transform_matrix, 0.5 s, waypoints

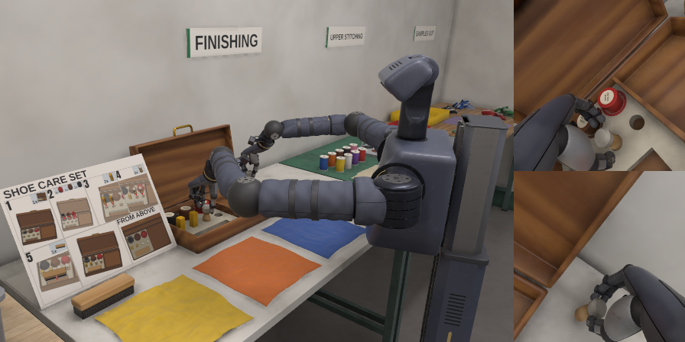R 629 -446 68, 0 0 -100, 91 -41 0, 21, tips 15 27 124, 24 62 126, 7 64 125, -10 41 58, -21 41 53. L 647 -62 76, 0 0 -100, -85 53 0, 45, tips 15 -17 125, 24 -77 126, 6 -77 125, -10 -40 66, -21 -39 59. Base. Camera 85 1201 680, 28 -90 -33, -95 -31 3
right matrix: 0.406 0.914 -0.004 0.629 0.914 -0.406 -0.002 -0.446 -0.004 -0.003 -1.000 0.068; gripper: 0.021; thumb: 0.015 0.027 0.124; index: 0.024 0.062 0.126; middle: 0.007 0.064 0.125; ring: -0.010 0.041 0.058; little: -0.021 0.041 0.053
left matrix: -0.533 -0.846 0.003 0.647 -0.846 0.533 0.001 -0.062 -0.002 -0.001 -1.000 0.076; gripper: 0.045; thumb: 0.015 -0.017 0.125; index: 0.024 -0.077 0.126; middle: 0.006 -0.077 0.125; ring: -0.010 -0.040 0.066; little: -0.021 -0.039 0.059
base: 0.000 0.000 0.000

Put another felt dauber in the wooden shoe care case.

right matrix: 0.400 0.917 0.006 0.604 0.917 -0.400 -0.001 -0.431 0.001 0.006 -1.000 0.138; gripper: 0.005; thumb: 0.017 0.040 0.121; index: 0.023 0.054 0.124; middle: 0.006 0.058 0.123; ring: -0.011 0.042 0.057; little: -0.021 0.041 0.051
left matrix: -0.512 -0.859 -0.003 0.641 -0.859 0.512 -0.001 -0.014 0.002 0.002 -1.000 0.137; gripper: 0.062; thumb: 0.015 -0.008 0.125; index: 0.024 -0.086 0.126; middle: 0.006 -0.086 0.125
